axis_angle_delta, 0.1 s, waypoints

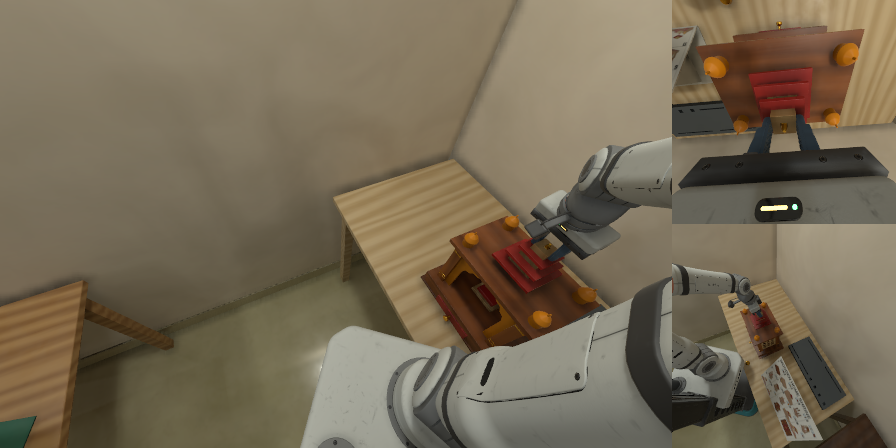R 379 -175 356, 15 -19 -97, 78 62 0, 33. Base. Camera -6 169 819, 57 15 -81, 26 -97 0

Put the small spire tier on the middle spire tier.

position: 0.0 0.0 0.0; gripper: 5.6
base: 0.1 0.0 0.0
